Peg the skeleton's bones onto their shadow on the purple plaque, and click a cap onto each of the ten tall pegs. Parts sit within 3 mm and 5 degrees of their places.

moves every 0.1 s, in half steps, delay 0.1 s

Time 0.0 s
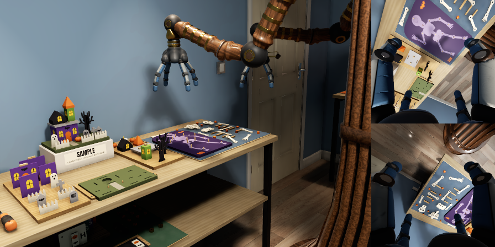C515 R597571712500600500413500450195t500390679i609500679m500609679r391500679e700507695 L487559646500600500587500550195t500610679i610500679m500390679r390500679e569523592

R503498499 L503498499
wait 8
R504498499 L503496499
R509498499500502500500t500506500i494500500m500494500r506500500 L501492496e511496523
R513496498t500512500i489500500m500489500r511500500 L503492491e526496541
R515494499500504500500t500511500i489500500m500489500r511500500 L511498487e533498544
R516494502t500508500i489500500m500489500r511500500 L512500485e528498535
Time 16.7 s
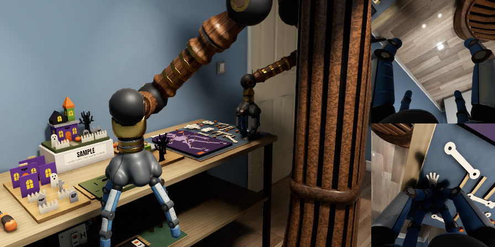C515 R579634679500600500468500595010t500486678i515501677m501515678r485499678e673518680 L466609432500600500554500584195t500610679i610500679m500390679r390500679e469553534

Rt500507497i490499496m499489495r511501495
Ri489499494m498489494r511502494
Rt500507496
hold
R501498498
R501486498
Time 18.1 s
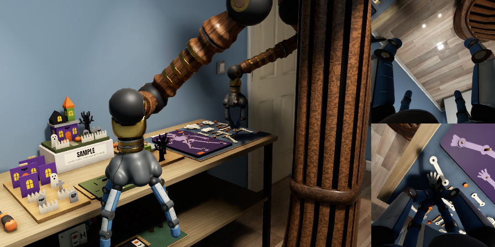C515 R556621680500600500430500571008t500487678i514502678m502514678r486498677e650509696 L466609432500600500554500584195t500610679i610500679m500390679r390500679e469553534

R397498498499444502500
R397498498500444500500e378488533
R399500498500444500500e381486526
R404502500499446502500e393492515
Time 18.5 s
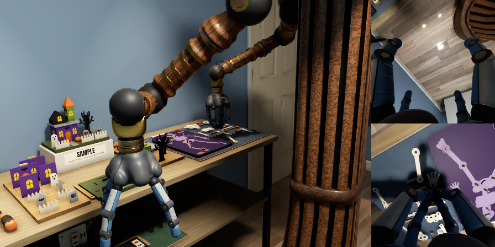C515 R533621680501600499406501535008t500487678i514503678m502514678r486498677e625506703 L466609432500600500554500584195t500610679i610500679m500390679r390500679e469553534

R415504500501452503500e408498508
R432504499501462503500e425500503
R449504499501470503500
R464504500501478503500
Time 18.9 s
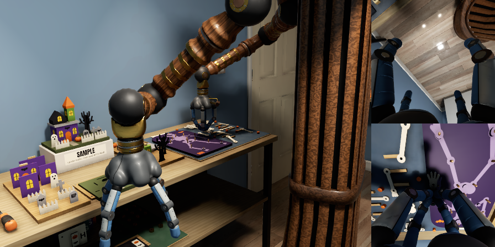C515 R517623680500600499400500505008t500487678i514503678m502514678r486498677e608506704 L466609432500600500554500584195t500610679i610500679m500390679r390500679e469553534

R475506498500486500500
R485506499500492500500
R492504499
hold
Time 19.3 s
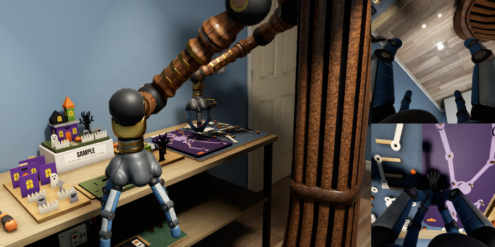C515 R513624680500600499400500497008t500487678i514503678m502514678r486498677e604507704 L466609432500600500554500584195t500610679i610500679m500390679r390500679e469553533

hold
hold
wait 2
R501504498502496501500
R500510500501492503500
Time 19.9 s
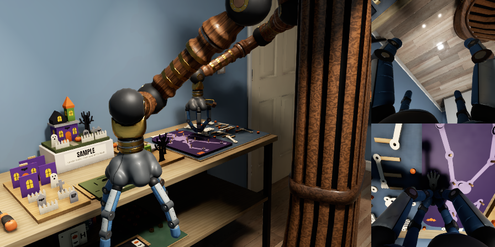C515 R513625681500600500400500496008t500487678i514503678m502514678r486498677e603507704 L466609432500600500554500584195t500610679i610500679m500390679r390500679e469553533

R500514500
R501516498500498500500
R501518496
R501516498
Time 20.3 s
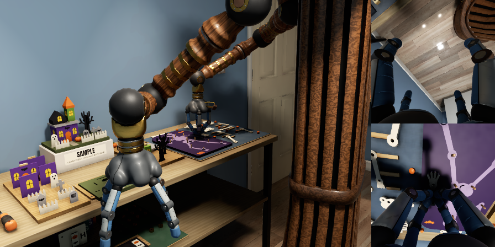C515 R513629680499600500400499494008t500487678i514503678m502514678r486498677e603509703 L466609432500600500554500584195t500610679i610500679m500390679r390500679e469553533

R502512501
R503508499
hold
hold
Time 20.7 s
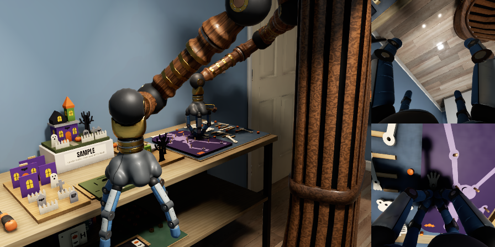C515 R513631681499600500400499494008t500487678i514503678m502514678r486498677e603511703 L466609432500600500554500584195t500610679i610500679m500390679r390500679e469553533

R501498498
hold
Rt500506497r510502495
Rt500503498i494497496m498494496r506502497
Rt500496500i502497499m498502499r498503499
Rt500492501i508498501m498507501r492503501
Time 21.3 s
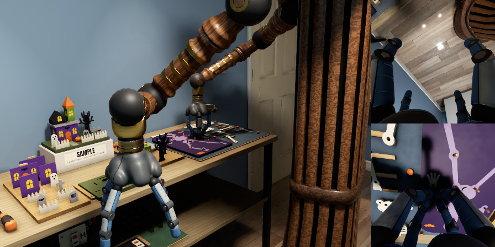C515 R513631681499600500400499494010t500485677i515502677m501515677r485498677e603511703 L466609432500600500554500584195t500610679i610500679m500390679r390500679e469553533

Rt500491502i508498502m498508502r491503502
Ri507499502m499507502
R501496498r496500501
R501484498t500498500i503500500m500503500r497500500e495488502
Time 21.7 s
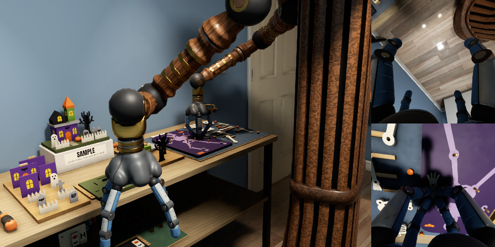C515 R513631681499600500400499494025t500477679i522500679m500522679r478500679e603511703 L466609432500600500554500584195t500610679i610500679m500390679r390500679e469553533

R505470498e500476506
R524460492502506501500
R546456484504514501500
R573468475506522502500
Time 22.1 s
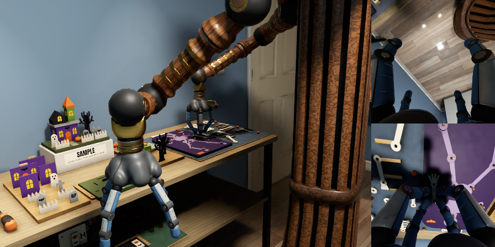C515 R517623679499600501400499499029t500476679i524500679m500524679r476500679e608505704 L466609432500600500554500584195t500610679i610500679m500390679r390500679e469553533

R594484468506528502500
R603496462506530502500e587508493
R600502463506530502500e581510488
R588506467506526502500
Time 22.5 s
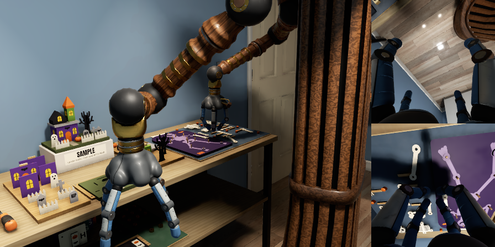C515 R541622671497600507403495523029t500476679i524500679m500524679r476500679e628506703 L466609432500600500554500584195t500610679i610500679m500390679r390500679e469553533

R575508474504522499500
R559508478503518499500
R545510482503514499500
R533510486503508499500
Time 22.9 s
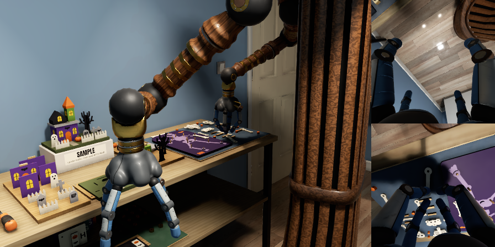C515 R552623667498599510406495534029t500476679i524500679m500524679r476500679e640510699 L466609432500600500554500584195t500610679i610500679m500390679r390500679e469553534

R522510491503506499500
R515508495
R508506496
hold
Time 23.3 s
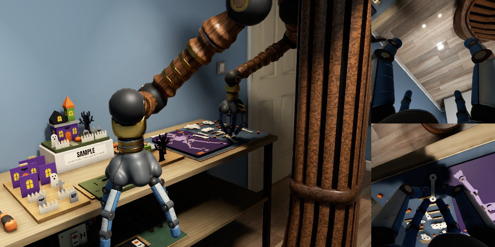C515 R555625666498599511407495537029t500476679i524500679m500524679r476500679e642512698 L466609432500600500554500584195t500610679i610500679m500390679r390500679e469553534

hold
hold
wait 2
R501512498
R500526500500502500500e489512500
